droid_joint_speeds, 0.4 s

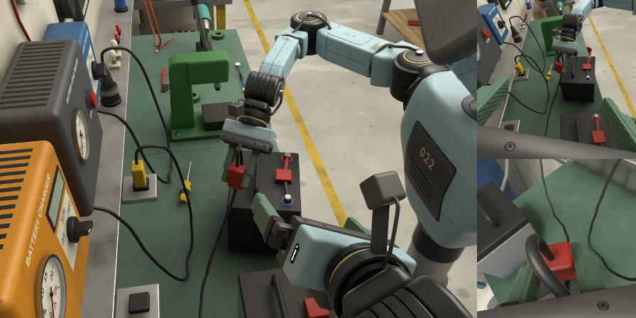R joints 82 65 -85 126 -96 40 3, 436 -139 274, 40 65 -65, 85 -52 0, 35. L joints 71 47 -19 99 123 -92 131, 404 204 546, 6 -91 -42, -92 11 -38, 110. Torso joints 433. Camera 533 503 920, -12 -73 -67, -99 16 0

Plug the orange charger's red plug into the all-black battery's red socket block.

[-0.26, 0.59, 0.11, 0.09, 1.15, 0.14, -1.67, 0.99, 0.00, 0.00, 0.00, 0.00, 0.00, 0.00, 0.00, 0.00, 0.000]
